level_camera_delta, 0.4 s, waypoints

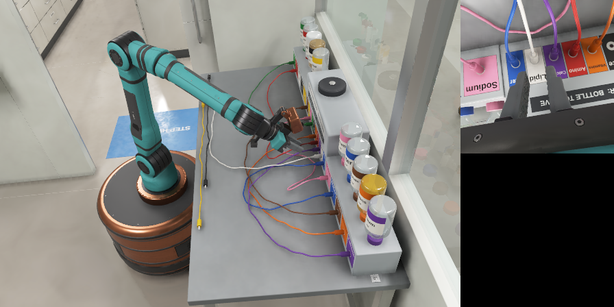R 132 923 1008, 73 68 9, -12 0 99, 22. Camera 1031, -8 68 73, 99 11 0

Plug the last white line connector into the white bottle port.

R376462595499457501500
